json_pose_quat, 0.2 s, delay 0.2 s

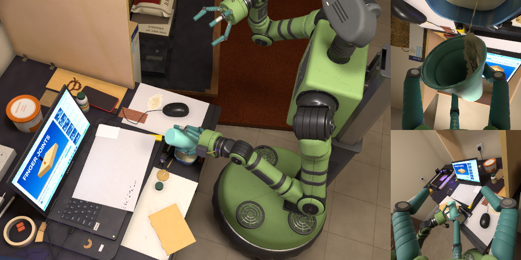R 457 -21 387, 55 81 -22, 82 -57 -1, 102. L 450 220 126, 93 -18 -31, -5 80 -60, 87. Camera 275 933 1379, 9 -51 -86, -95 -29 7
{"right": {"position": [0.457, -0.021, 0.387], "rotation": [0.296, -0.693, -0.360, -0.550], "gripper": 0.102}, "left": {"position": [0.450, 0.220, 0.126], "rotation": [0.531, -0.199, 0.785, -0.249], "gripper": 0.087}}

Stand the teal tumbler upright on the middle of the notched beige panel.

{"left": {"position": [0.450, 0.219, 0.126], "rotation": [0.536, -0.183, 0.789, -0.237], "gripper": 0.083}}
